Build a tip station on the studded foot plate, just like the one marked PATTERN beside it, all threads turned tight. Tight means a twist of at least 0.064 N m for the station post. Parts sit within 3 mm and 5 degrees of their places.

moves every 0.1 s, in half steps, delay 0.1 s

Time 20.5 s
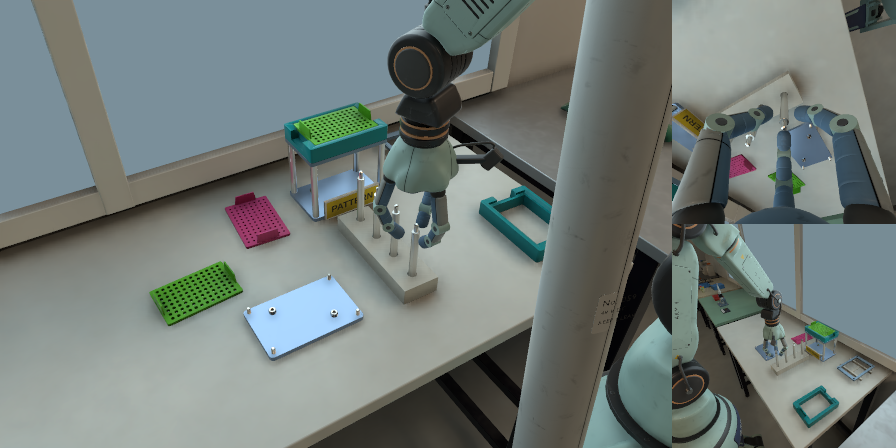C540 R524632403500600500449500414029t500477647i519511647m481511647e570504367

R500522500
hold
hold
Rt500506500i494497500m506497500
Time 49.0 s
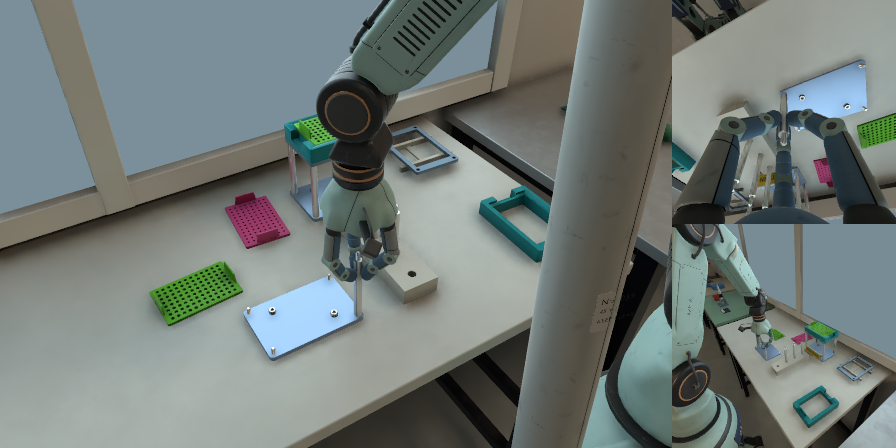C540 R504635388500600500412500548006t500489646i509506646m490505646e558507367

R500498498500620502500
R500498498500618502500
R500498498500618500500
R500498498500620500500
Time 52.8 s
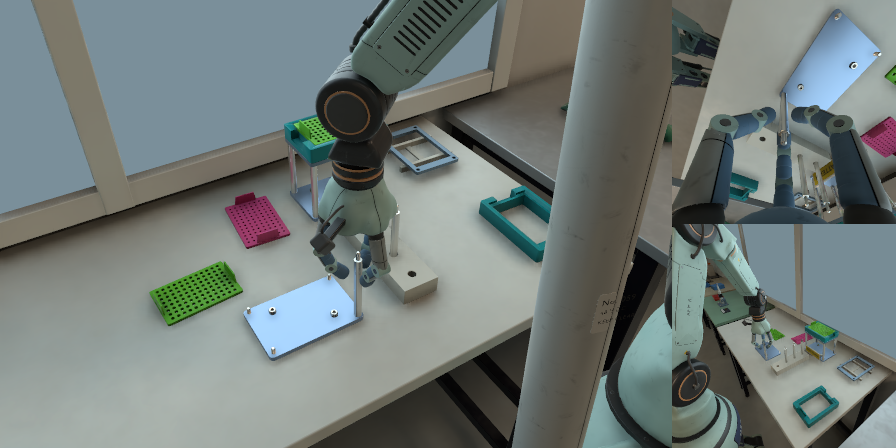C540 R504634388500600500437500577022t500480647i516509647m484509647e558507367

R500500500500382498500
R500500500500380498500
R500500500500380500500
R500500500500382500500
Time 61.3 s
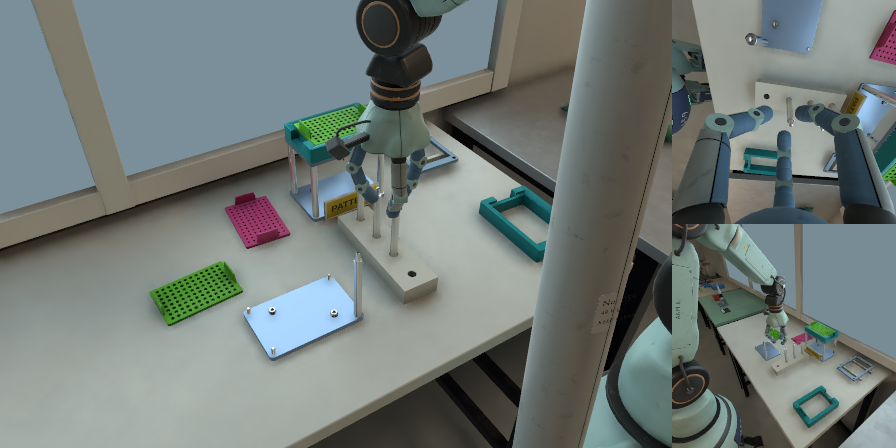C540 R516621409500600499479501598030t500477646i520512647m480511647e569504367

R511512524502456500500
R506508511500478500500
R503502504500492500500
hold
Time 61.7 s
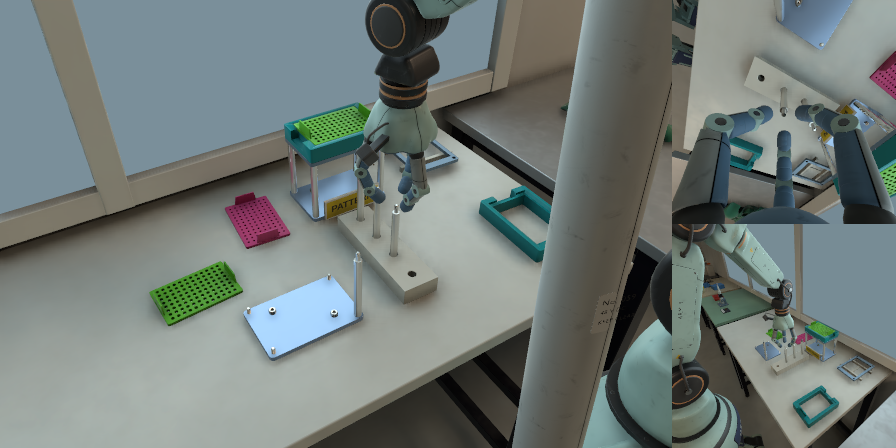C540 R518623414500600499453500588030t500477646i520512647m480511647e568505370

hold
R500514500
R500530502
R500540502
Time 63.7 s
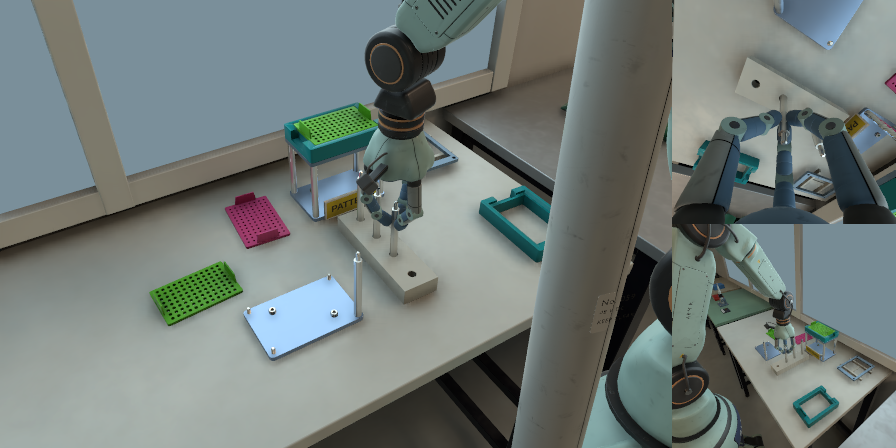C540 R518633414500600500453500588006t500488646i510506646m491506646e563509375

R500454500500496500500i486491491m513491491
R489468496500480500500
R478486490500458498500
R464496483500430498500
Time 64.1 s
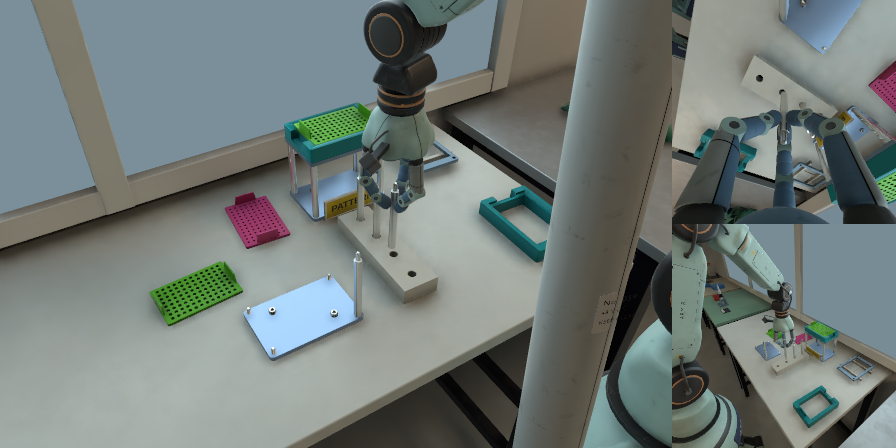C540 R517625414500600500443500582006t500488646i510506646m491506646e567506371

R452496477500406500500
R446496475500390500500
R443498473500386500500
R443500473500386500500
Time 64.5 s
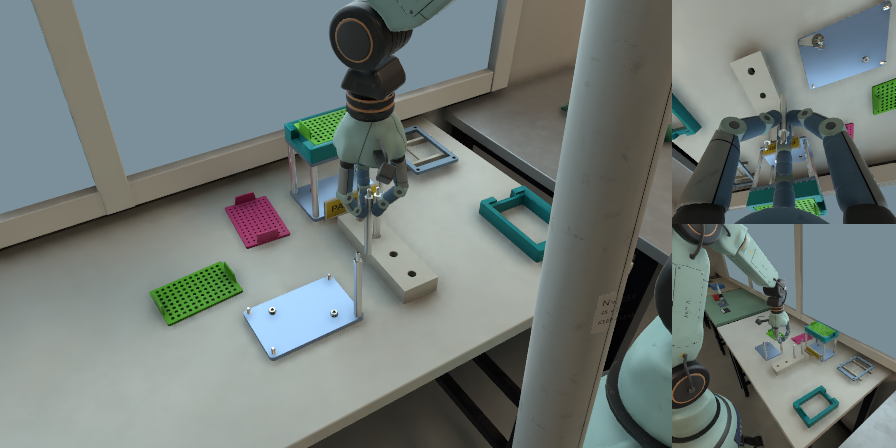C540 R507625409500600500403500524006t500488646i510506646m491505646e563507371

R444502475500386500500
R446504475498386498500
R443506473498386500500
R443506473500384500500
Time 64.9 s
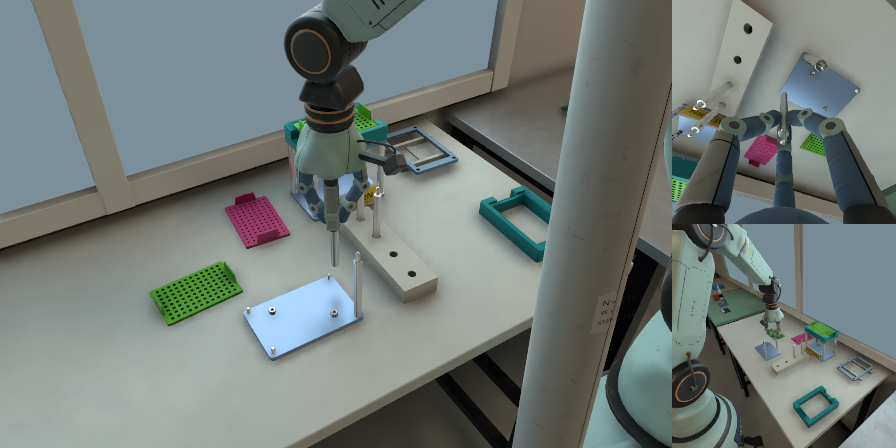C540 R494625403500600500419500442006t500488646i510505646m491505646e556510371

R446504475500386500500
R443504473500384500500
R443506473500386500500
R443506473500386500500
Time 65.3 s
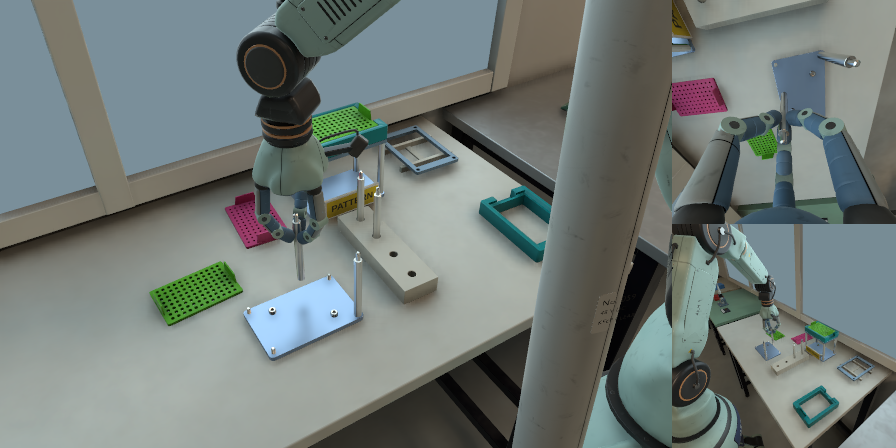C540 R482627397500600500492500400006t500488646i510505646m491505646e548513371

R446506475498388500500
R448504474498388500500
R450504476500394500500
R459504482500420502500
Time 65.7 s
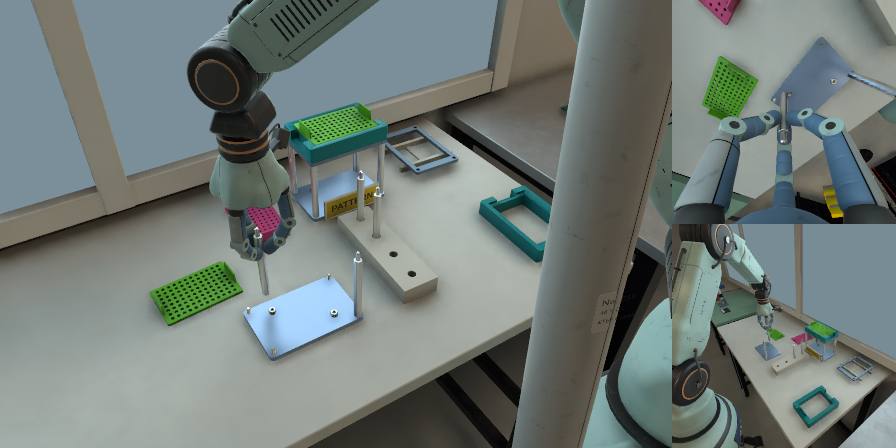C540 R470628392501600500569499428006t500488646i510505646m491505646e540517370

R473502487500444502500
R489500494500472500500
R496500499500490500500m512490492
R500500500
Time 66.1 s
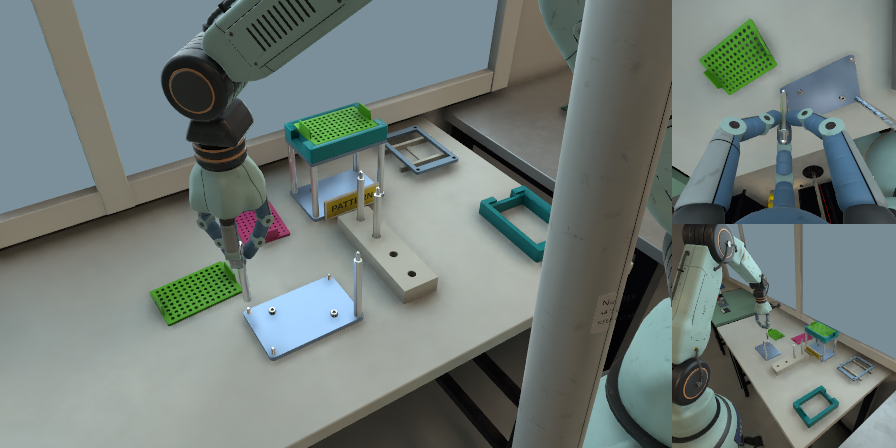C540 R465628389500600500590500457006t500488646i510505646m491505646e536520369

hold
hold
hold
R500508498500504500500
R500514498500506500500
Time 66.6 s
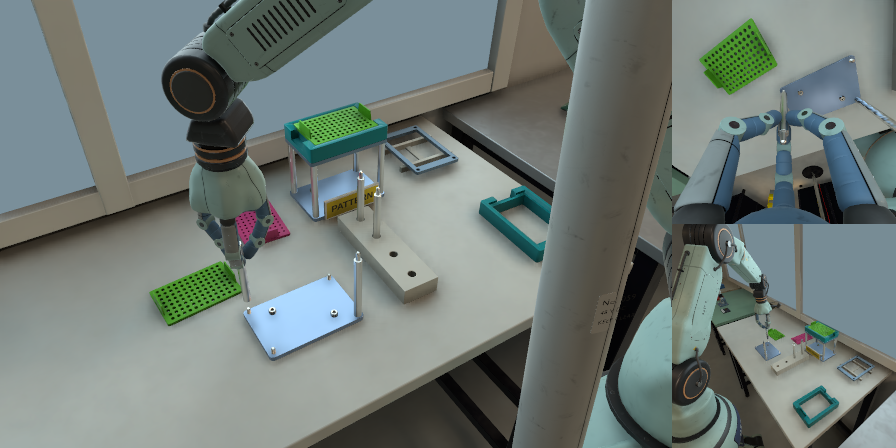C540 R465628389500600500590500457006t500488646i510505646m491505646e536520369

R500516498500504500500
R500514500
R502512500
R502510500
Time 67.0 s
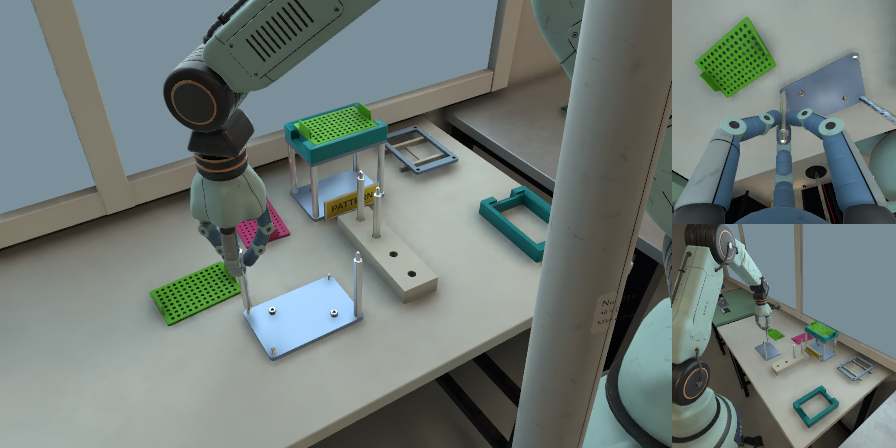C540 R465632389500600500589500454006t500488646i510505646m491505646e534521370

R500510500
R498510500500504500500
R500506500500524500500
R500502500500548500500
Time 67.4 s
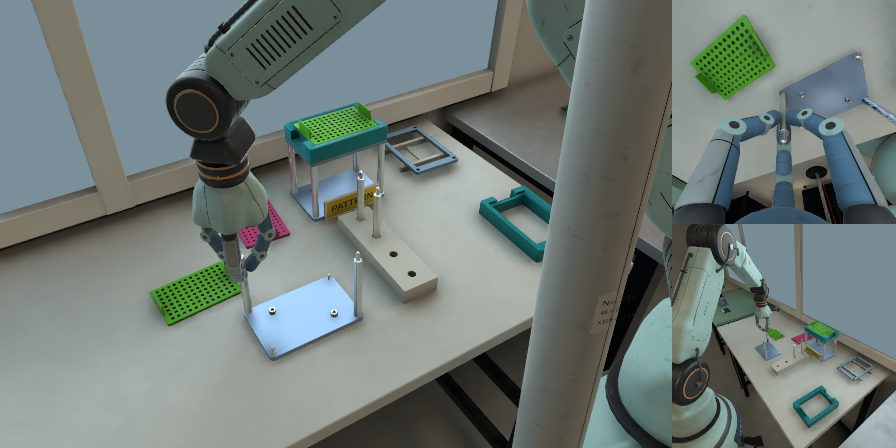C540 R465634389500600500588500453006t500488646i510506646m491505646e533522370

R500502500500578500500
R500502502500600502500
R500502502500614502500
R500502500500618500500
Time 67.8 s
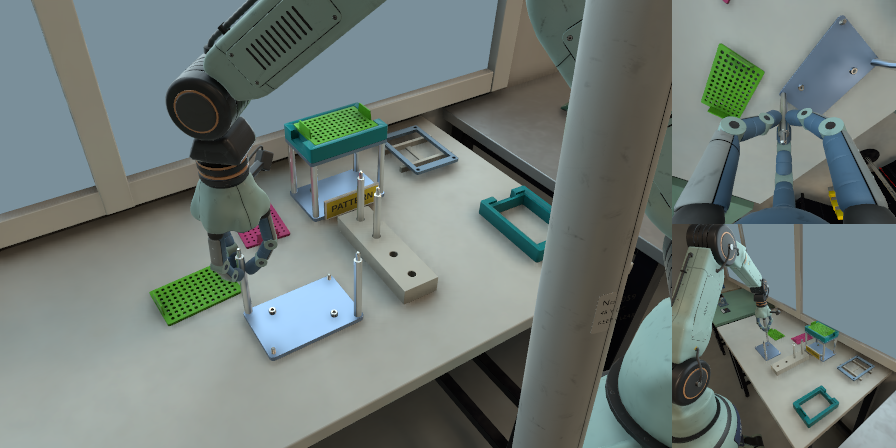C540 R465634389500600500552500415006t500488646i510505646m491505646e534521370

R500502500500614500500
R500502502500612500500
R500502502500616502500
R500502500500614502500
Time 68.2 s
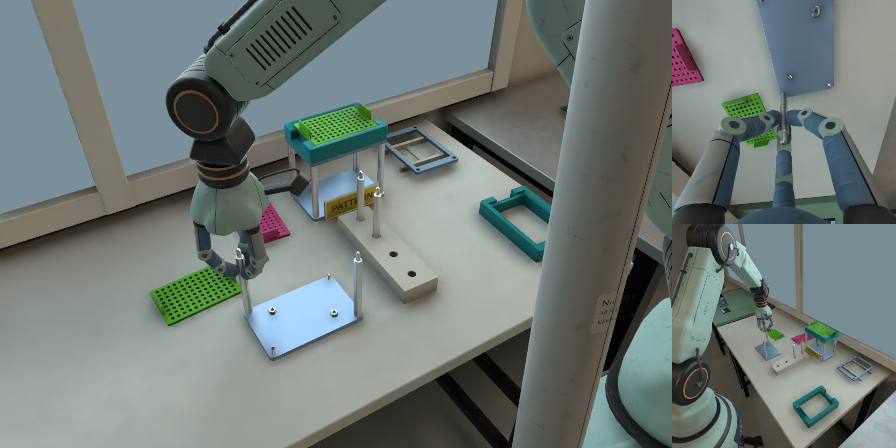C540 R465634389500600500467500405006t500488646i510505646m491505646e533522370

R502502500500616500500
R502502500498614500500
R502502500498616500500
R502502500500614500500
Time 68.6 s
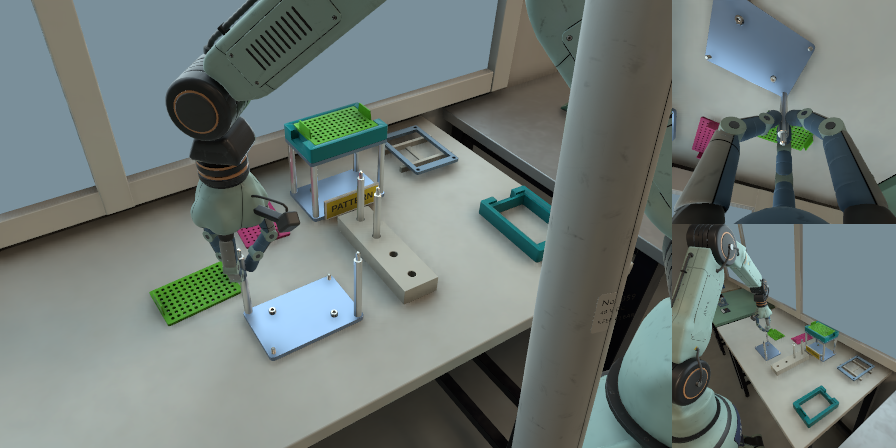C540 R465634389500600500407500463006t500488646i510505646m491505646e534522370

R502502500500614500500
R502502500500618502500
R502502500500614502500
R500502498500614500500
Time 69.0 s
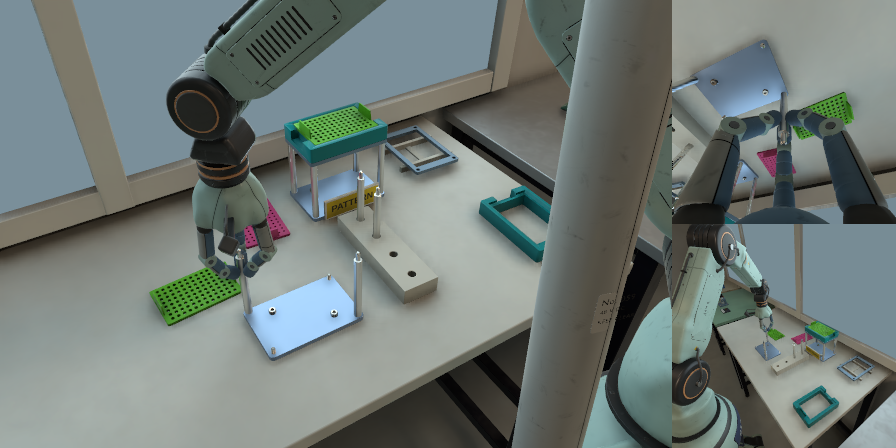C540 R465634389500600500412500548006t500488646i510505646m491505646e534522370

R500502498500614500500
R500502500500614500500
R500502500500616502500
R500502498500614502500
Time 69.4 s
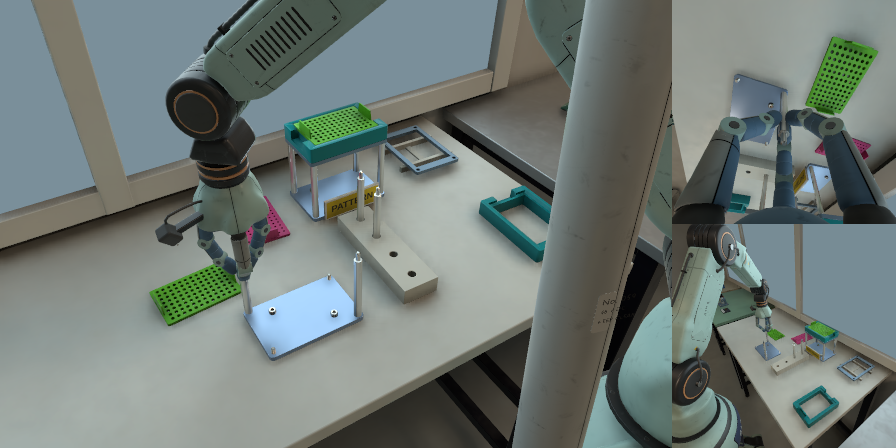C540 R465634389501600500479500598006t500488646i510505646m491505646e533522370

R500502498500616502500t500512494i487492492m512489491
R500502500500614502500
R500500500500616502500
R498500500500616500500
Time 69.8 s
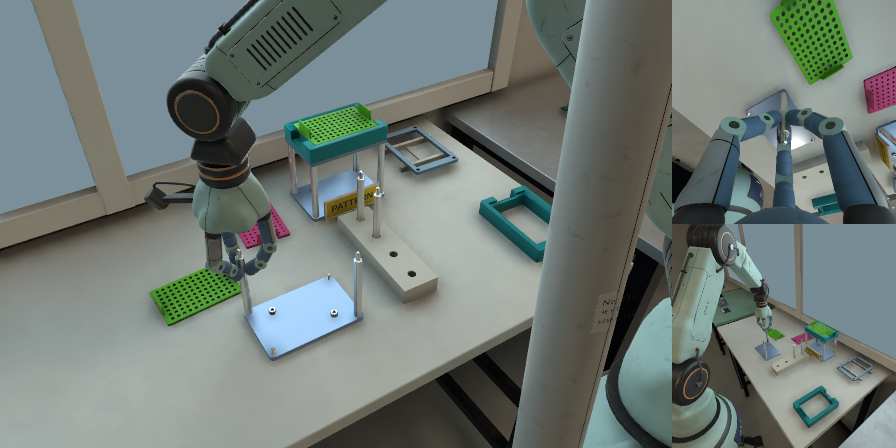C540 R465634389500600500560500580006t500488646i510505646m491505646e534522370

R498502500500612500500
R498502500500606502500
R500500500500566502500
R500500500500524500500
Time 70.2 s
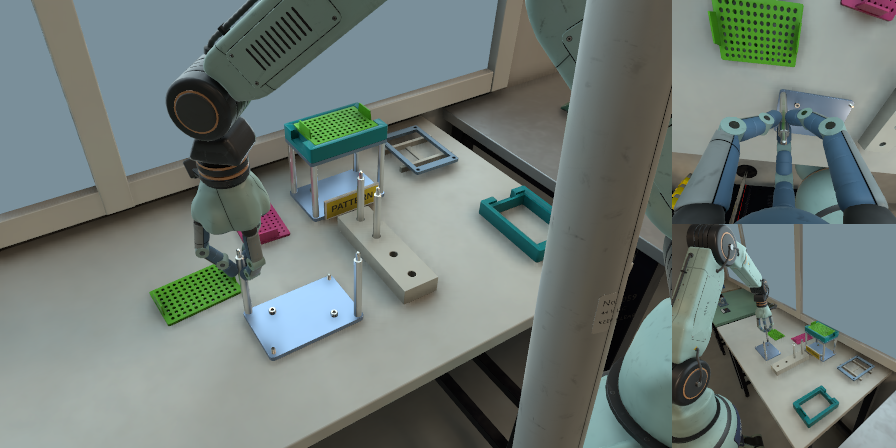C540 R465634389500600500600500507006t500488646i510505646m491505646e533522370

hold
Ri486493492m511489492
R498502500t500509495i489495494m509492494
R498502500500496500500t500503498i496498498m503497498
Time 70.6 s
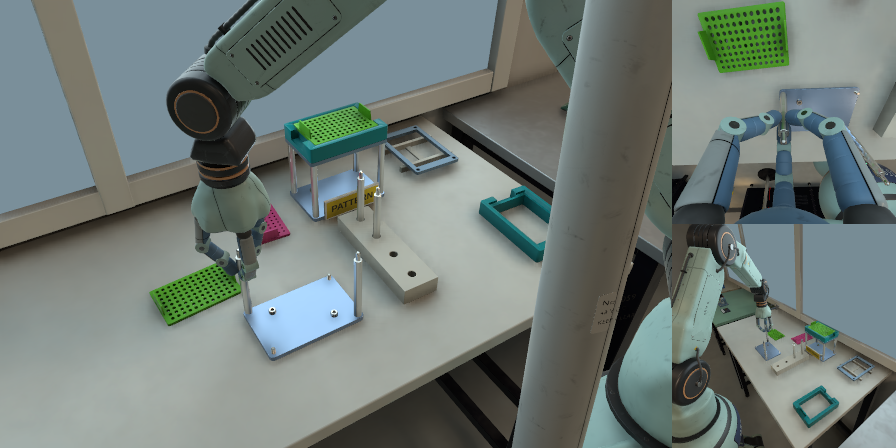C540 R465634389500600500600500497006t500488646i510505646m491505646e533522370

R500502500500492500500t500499500i501500500m499500500
R500502500500476500500t500497500i503501500m497501500
R498502500500452500500t500495500i504502500m496502500
R500500500500422500500t500493500i506504500m494504500
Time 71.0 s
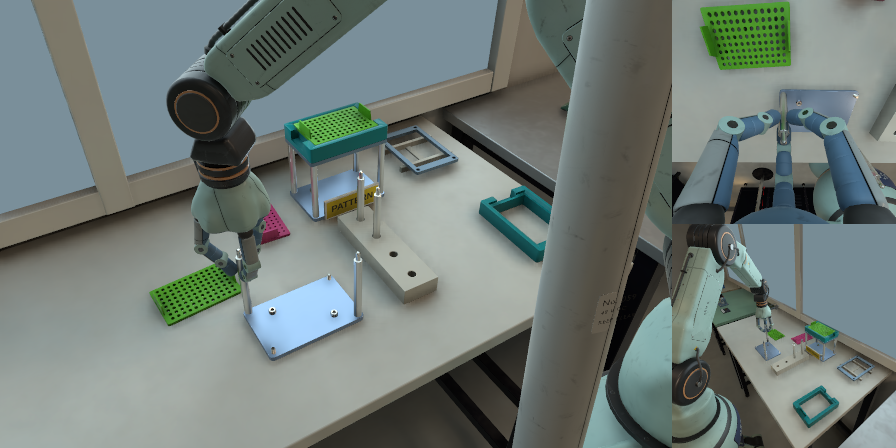C540 R465634389500600500600500505010t500486646i511506646m489506646e533522370

R500500500500400500500t500496500
R500500500500388500500i503502500
R500500500500384498500
R500500500500384498500
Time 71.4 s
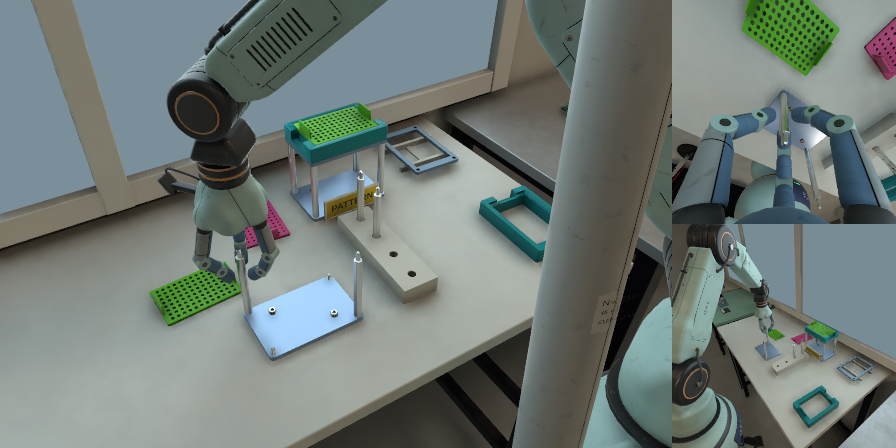C540 R465634389500600500573500568022t500481646i517509646m484509646e533522370

R500500500500386500500
R500500500500384500500
R500500500500388498500
R500500500500386498500
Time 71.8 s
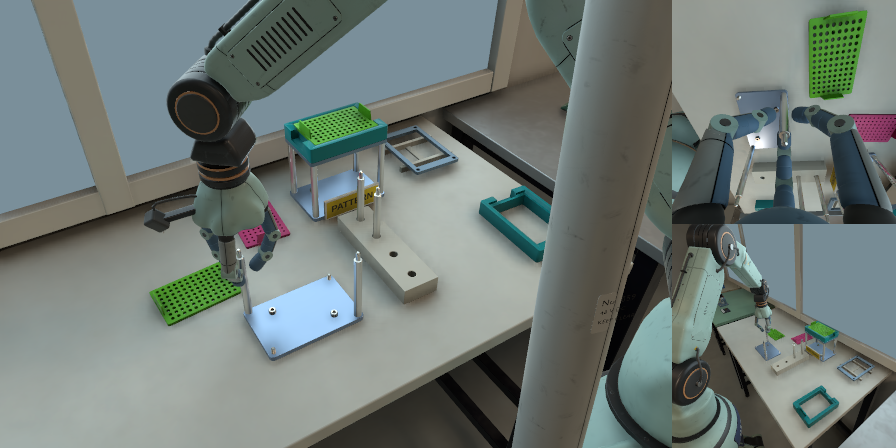C540 R465634389500600500494500600022t500481646i517509646m483510646e533522370

R500500500500386500500
R500500500500386500500
R500500500500386498500
R500500500500386498500
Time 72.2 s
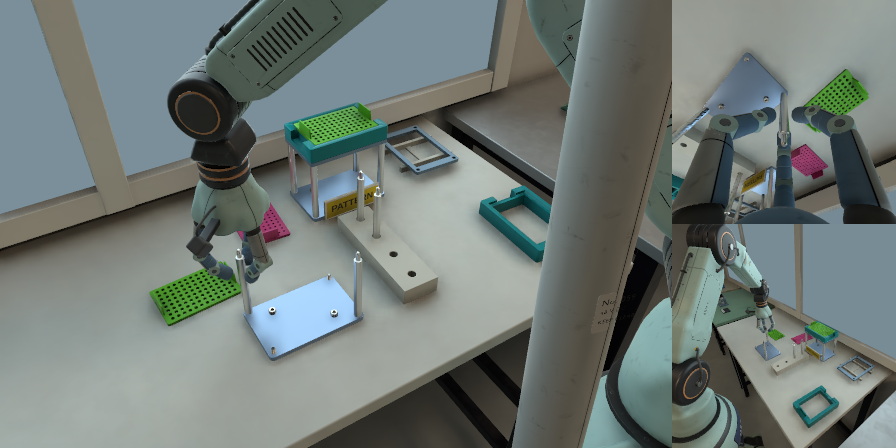C540 R465634389500600500420500561022t500481646i517509646m483510646e534522370

R500500500500386500500
R500500500500386500500
R500500500500386498500
R500500500500384498500
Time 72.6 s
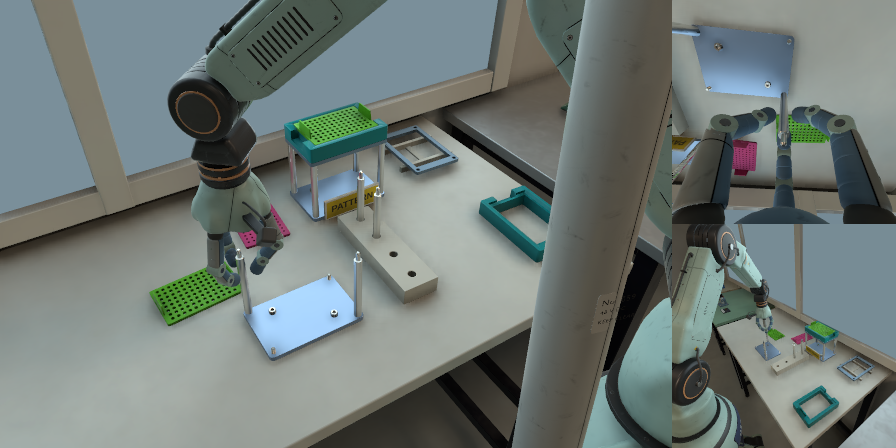C540 R465634389499600500402499480022t500481646i517509646m483510646e534522370

R500500500500384500500
R500500500500386500500
R500500500502386500500
R500500500502384500500
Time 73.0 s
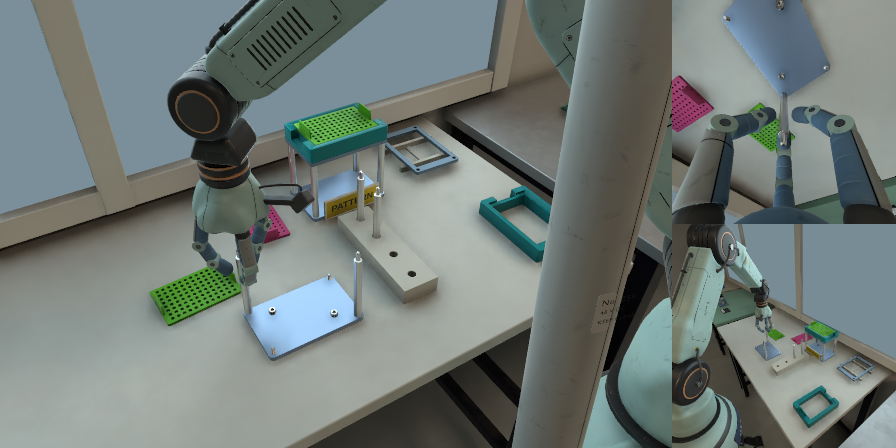C540 R465634389500600500452500412022t500481646i517509646m483510646e533522370

R500500500500384498500
R500500500500386498500
R500500500500384500500
R500500500500386500500
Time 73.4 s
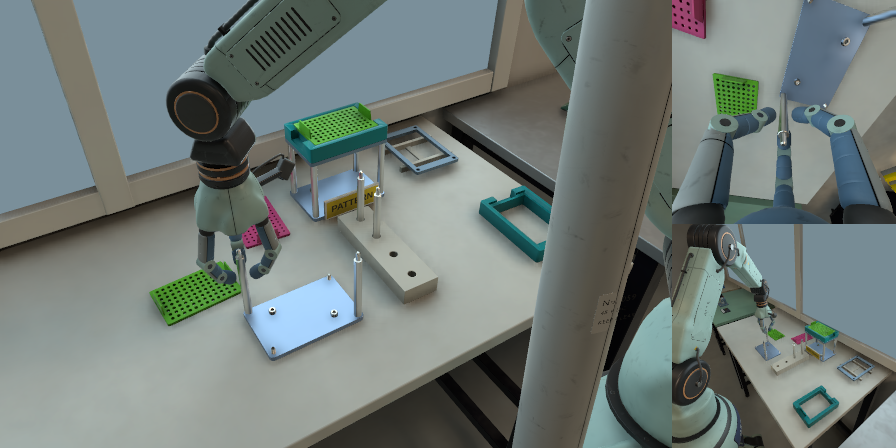C540 R465634389500600500536500407022t500481646i517509646m483510646e533522370

R500500500500394500500
R500500500500434500500
R500500500500476500500
hold
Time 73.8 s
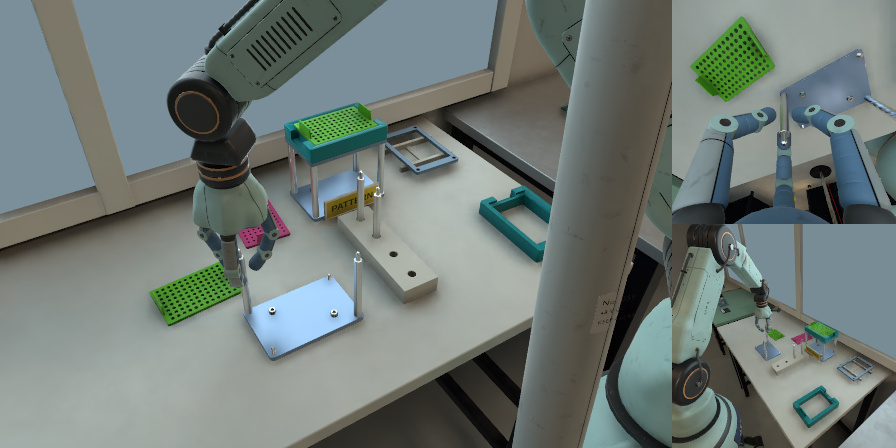C540 R465634389500600500588500453022t500481646i517509646m483510646e533522370

hold
R500500500500502500500t500504500i496498500m504498500
hold
R500500500500502500500t500504500i496498500m504498500
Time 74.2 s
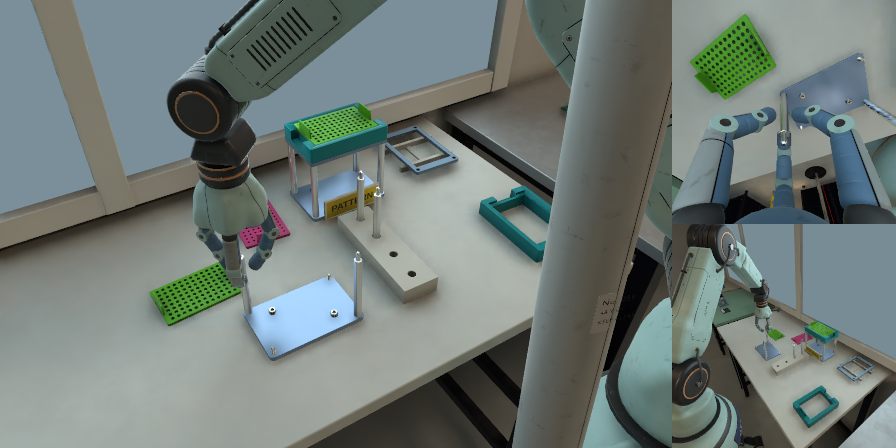C540 R465634389500600500589500454021t500482646i516509646m484510646e533522370

R500500500500504500500t500504500i496498500m504497500
R500500500500504500500t500504500i496498500m504497500
R500500500500514500500t500504500i496498500
R500500500500554500500t500502499i496498498m504498498
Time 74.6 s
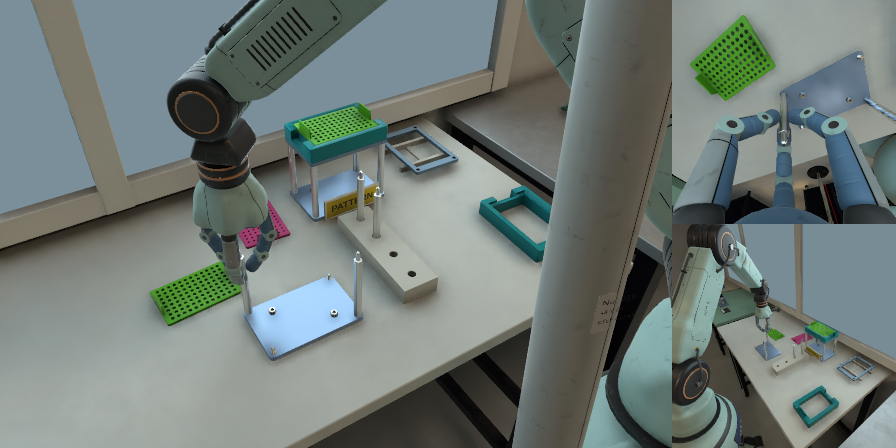C540 R465634389500600500588500452010t500487646i512507647m489507647e533522370

R500500500500594500500t500506496i491495494m509495494
R500500500500612500500t500510494i486492491m514492491
R500500500500618502500
R500498500500620502500i487494492m512492492
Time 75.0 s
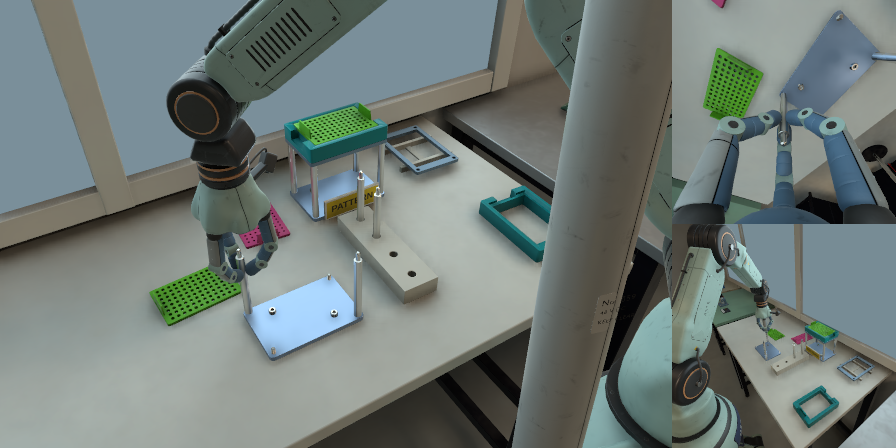C540 R465634389500600500546500411007t500488645i510505646m491506646e533522370

R502498500500618500500
R500498500500616500500
R500498500500618500500
R502498500500620502500
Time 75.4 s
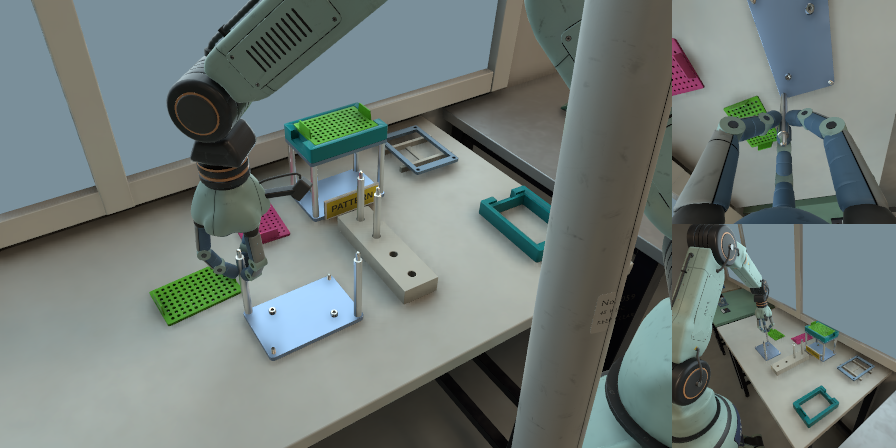C540 R465634389500600500460500408006t500488645i510505645m491506646e533522370

R502498500500620502500
R500498500500620500500
R500498500498620500500
R502498500500618502500
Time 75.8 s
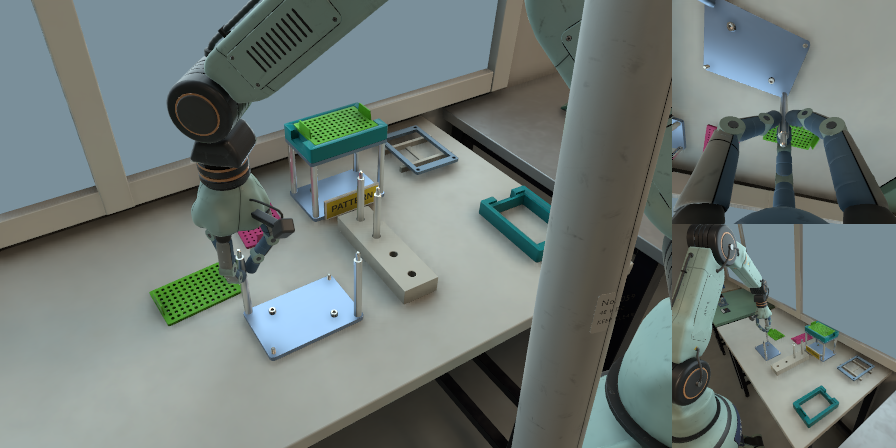C540 R465635389500600500403500474006t500489645i510505645m491506646e533522370

R502498500500616502500
R500498498500618500500
R500498498500618500500
R502496500500618502500
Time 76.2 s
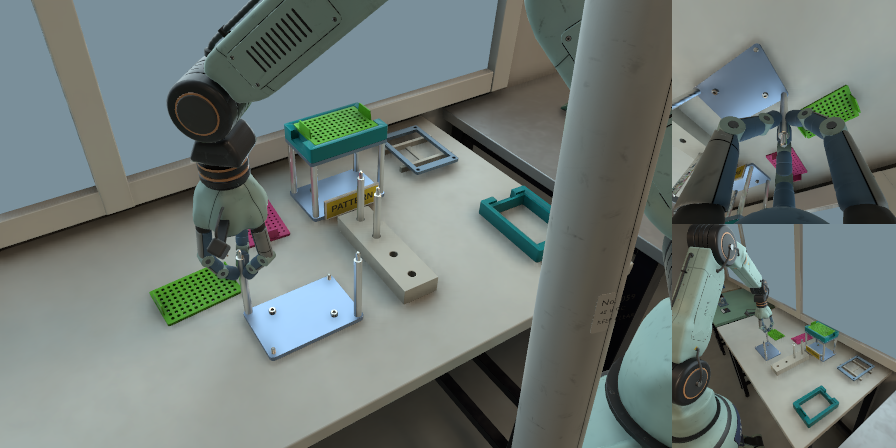C540 R465635389500600500419500559006t500489645i510505645m491506646e533522370

R502496500500618502500m511491492
R500498498500618502500
R500498498500616502500
R500496498500618502500
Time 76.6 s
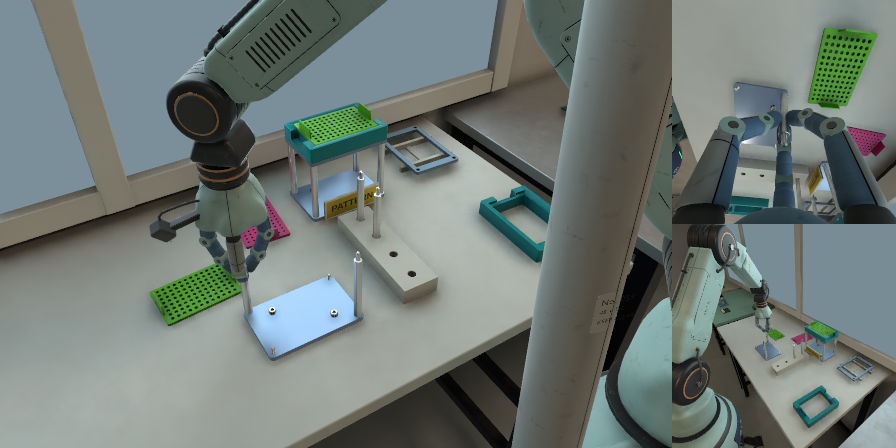C540 R465635389500600500495500600006t500489645i510505645m491506646e533522370

R500496500500618500500
R500496500500620500500
R500496498500618502500
R500496498500618502500
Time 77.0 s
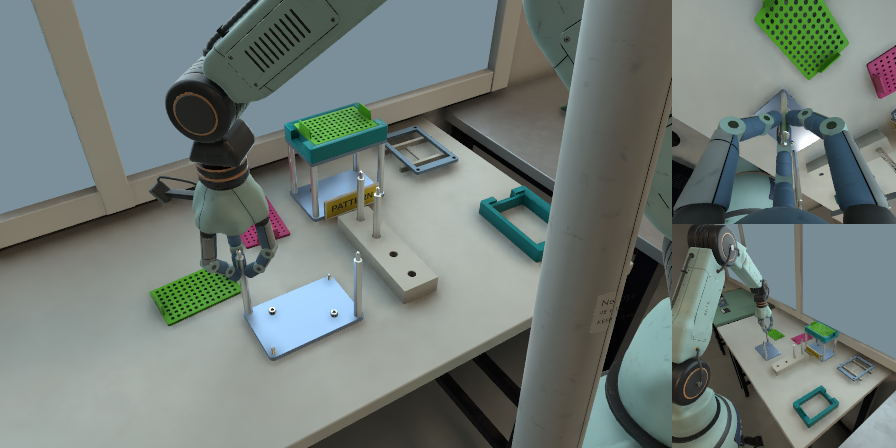C540 R465635389501600500574499567006t500489645i510505646m491505646e533522370

R500496500500610502500
R500496500500570500500
hold
hold
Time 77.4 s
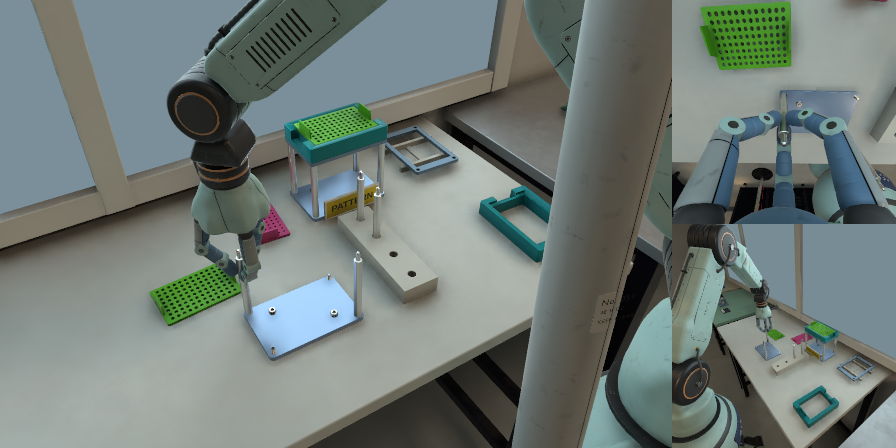C540 R465635389500600500600500499006t500489645i510505646m491505646e533522370

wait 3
R500494498
hold
hold
R500494498500498502500t500507497i490496495m508493495
R500494500500494502500t500502499i496498498m503498498
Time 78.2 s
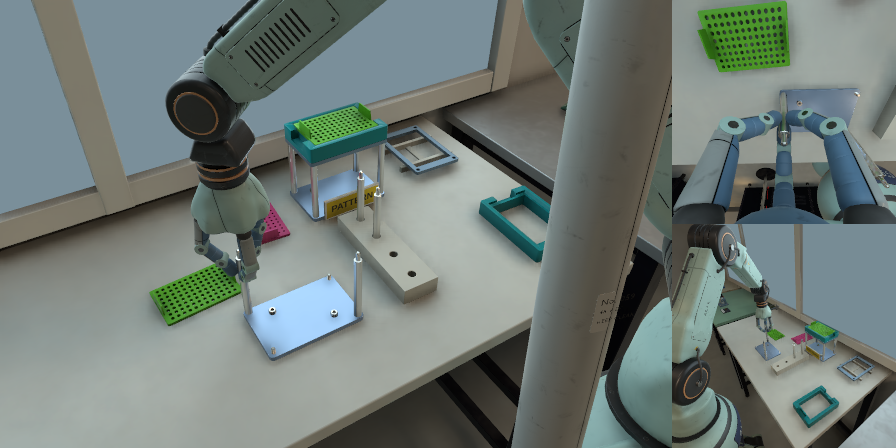C540 R465635389501600500600499498006t500489645i510505646m491505646e533522370

R500494500500476500500t500499500i501500500m499500500
R500494498500452498500t500497500i503501500m497502500
R502498498500422498500t500495500i504502500m496502500
R502500500500400500500
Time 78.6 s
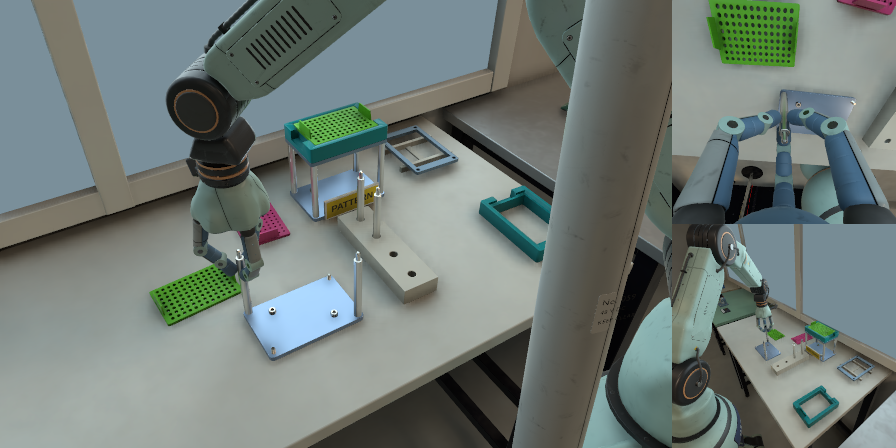C540 R465634389500600500598500518010t500487646i512507646m489506646e533522370

R500500500500388500500t500498500
R500500500500384500500t500499500i502501500m498501500
R500502500500386498500t500498500i502501500m498502500
R500502500500388498500i502501500
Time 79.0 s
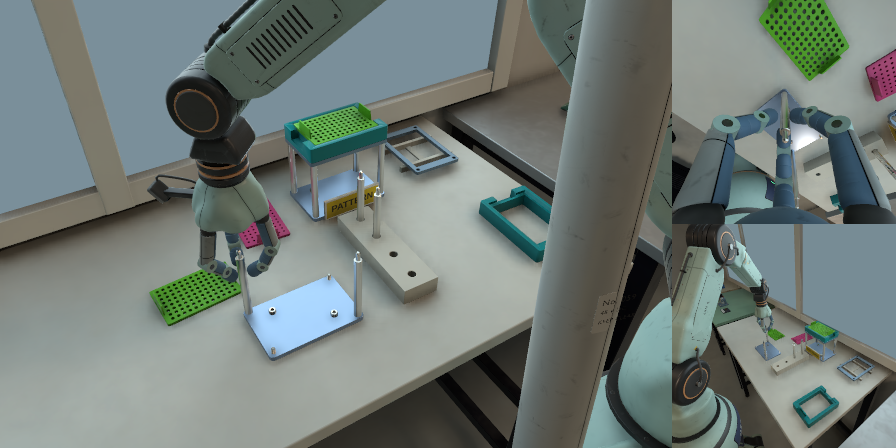C540 R465634389500600500555500584017t500483646i515508646m486508646e534521370

R500500500500386500500t500498501
R500500500500386500500
R500500500500384498500
R500500500500386498500i500501500
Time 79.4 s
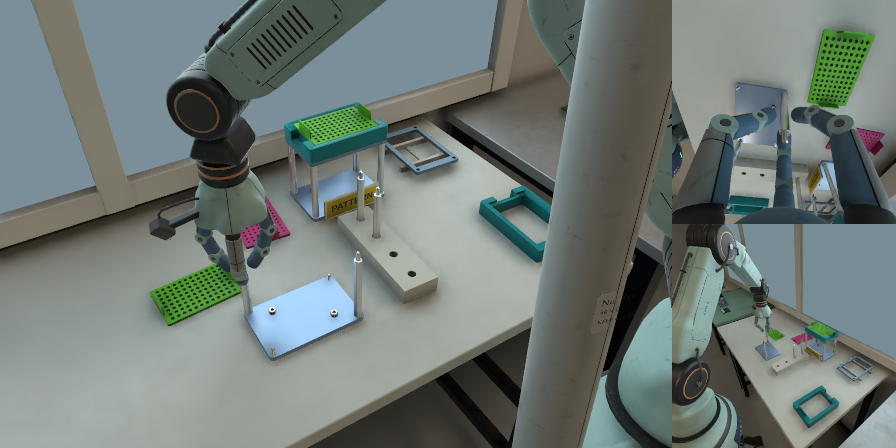C540 R465634389500600500473500596022t500481646i516509646m484510646e534521370

R500500500500386500500
R500500500500388500500
R500500500500388498500
R500500500500386498500
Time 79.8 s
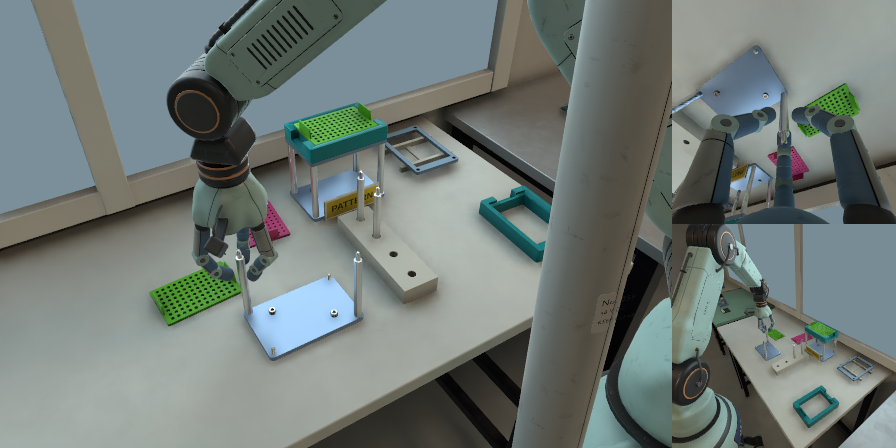C540 R465634389500600500409500542022t500481647i516510646m484510646e534521370

R500500500500386500500
R500500500500388500500
R500500500500386498500
R500500500500384498500
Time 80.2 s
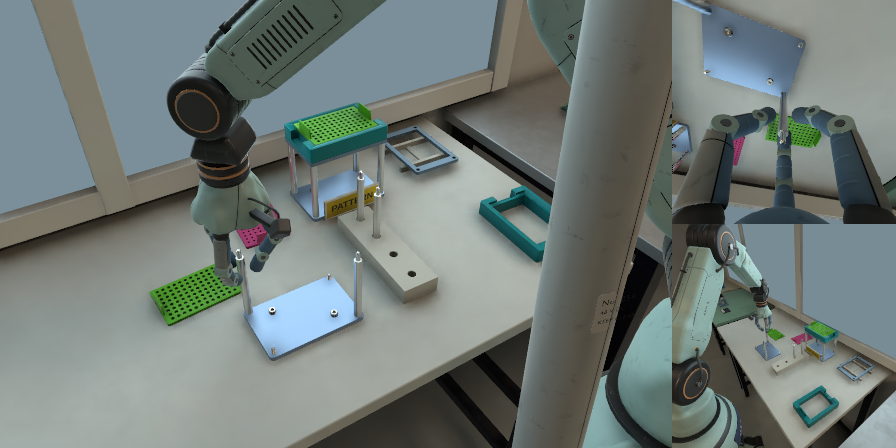C540 R465634389500600500409500459022t500481647i516510646m484510646e534521370

R500500500500384500500
R500500500500386500500
R500500500500388500500
R500500500500388500500
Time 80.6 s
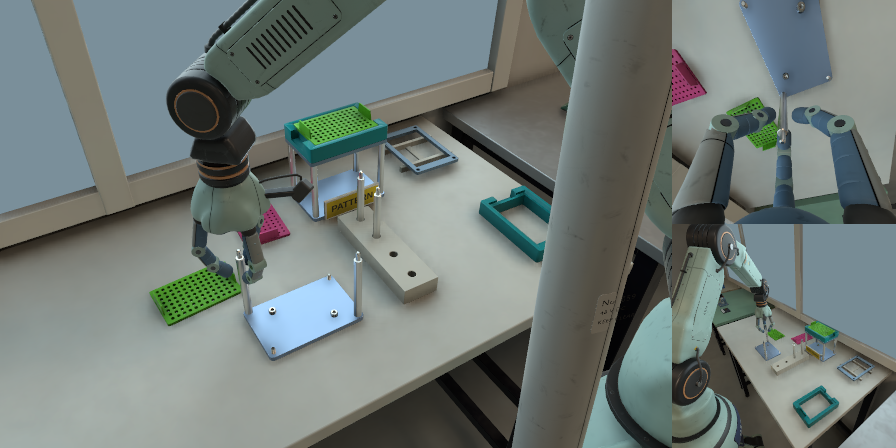C540 R465634389500600500473500404022t500481647i516510646m484510646e534522370

R500500500500388500500
R500500500502386500500
R500500500502386500500
R500500500500394498500
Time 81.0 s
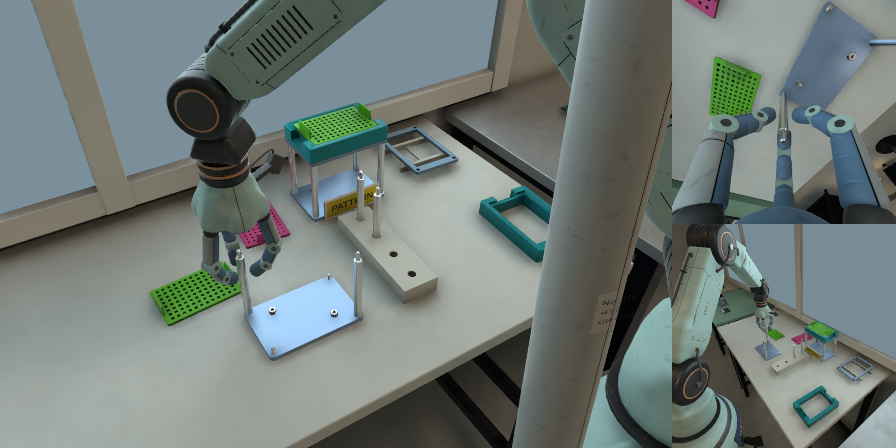C540 R465634389500600500554500416022t500481647i516510646m484510646e534521370

R500500500500434498500
R500500500500476500500
hold
hold
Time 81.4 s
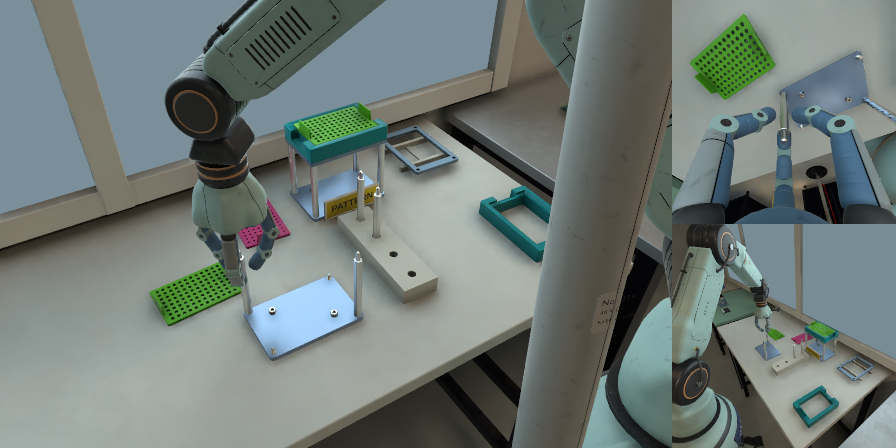C540 R465634389500600500589500454022t500481647i516510646m484510646e533522370

hold
hold
R500502502
R500504502
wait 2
